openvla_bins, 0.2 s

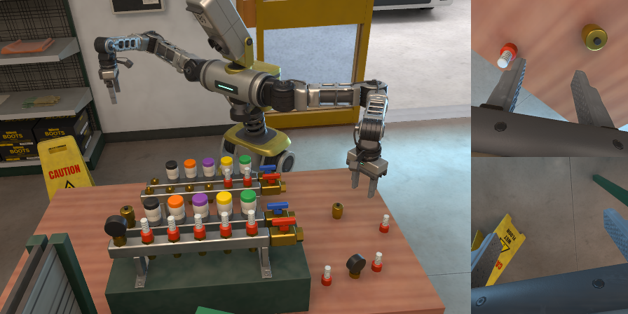R -498 -258 1669, 5 84 54, 13 53 -84, 110. L 389 97 1223, 7 83 55, -58 -42 70, 50. Base. Camera 1759, -5 -84 -54

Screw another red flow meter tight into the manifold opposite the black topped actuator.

128 128 128 128 128 128 255 160 145 124 126 112 118 116 128 128 128
